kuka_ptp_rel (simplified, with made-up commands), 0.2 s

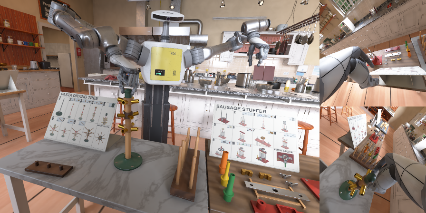R joints 102 94 -114 118 -61 37 147, 481 -276 352, -3 -6 -100, 53 84 -7, 15, tips 15 29 134, 17 71 136, 7 48 68, -11 46 60. L joints 92 122 -74 122 -79 65 -156, 427 421 504, 0 0 -100, -100 0 0, 24, tips 14 -23 134, 17 -78 135, 7 -47 80, -11 -43 71. Torso joints 793. Base. Camera 1129 -313 471, -93 26 -27, 26 97 6

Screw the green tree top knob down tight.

R: PTP_REL {A1 3.34, A2 -0.11, A3 -3.24, A4 0.60, A5 -2.64, A6 -1.13, A7 5.75}
R: GRIP(15.0)
R: SET_thumb({thumb_x -1.0, thumb_y -8.0, thumb_z 2.0})
R: SET_index({index_x -1.0, index_y 7.7, index_z 1.6})
L: PTP_REL {A1 0.01, A2 -0.07, A3 0.03, A4 -0.09, A5 0.02, A6 0.07, A7 -0.01}
L: GRIP(24.0)
